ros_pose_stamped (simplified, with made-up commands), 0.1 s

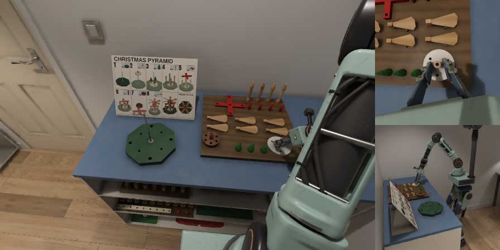R 490 -224 58, 44 11 -89, 25 -97 0, 32. Base. Head 5 48. Camera -1 142 680, 67 6 -74, 9 -100 0
pose: {position: {x: 0.4895, y: -0.2243, z: 0.0584}, orientation: {x: -0.965, y: -0.122, z: -0.230, w: 0.030}}
gripper: {position: 0.0319}
base: {forward: 0.0000, left: 0.0000, turn_left: 0.000}
head: {pan: 0.089, tilt: 0.839}

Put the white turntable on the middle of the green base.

pose: {position: {x: 0.4896, y: -0.2254, z: 0.0586}, orientation: {x: -0.965, y: -0.122, z: -0.230, w: 0.030}}
gripper: {position: 0.0000}
base: {forward: -0.0001, left: 0.0001, turn_left: 0.000}
head: {pan: 0.089, tilt: 0.837}
